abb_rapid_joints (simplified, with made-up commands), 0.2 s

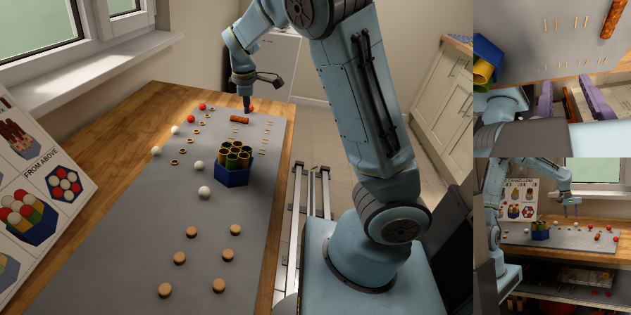R joints -9 28 -57 107 -4 67 -82, 409 -275 144, -15 -14 -98, 19 -98 11, 39. Torso joints 429. Base. Camera 291 450 495, 15 -80 -59, -97 -24 8
MoveAbsJ [-8.7,28.4,-57.2,107.3,-4.2,67.4,-81.9], v10, fine, tool0;
g_MoveTo 38.8;
Set_torso [429.5];
Set_base [0.0,0.0,0.0];

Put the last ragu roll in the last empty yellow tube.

MoveAbsJ [2.6,29.6,-51.4,105.5,6.9,62.0,-87.6], v300, fine, tool0;
Set_base [0.0,-0.2,0.0];
